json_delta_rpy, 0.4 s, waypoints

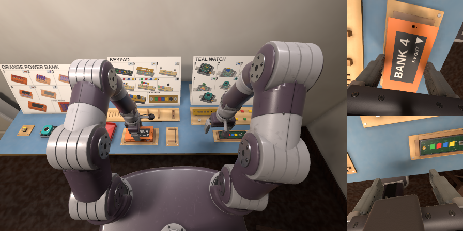R 339 -233 143, 0 0 -100, 0 -100 0, 94. L 394 166 57, 1 -1 -100, -100 4 -1, 77. Base. Camera 12 -4 798, 54 -3 -84, -6 -100 0

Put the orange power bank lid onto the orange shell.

{"right": {"position": {"x": -0.2, "y": -0.2, "z": 0.0}}, "left": {"position": {"x": -0.4, "y": 0.6, "z": -2.1}, "rotation": {"roll": 0.1, "pitch": 0.1, "yaw": 0.0}, "grip": 0.74}, "base": {"forward": 0.1, "left": -0.1, "turn_left": 0.0}}
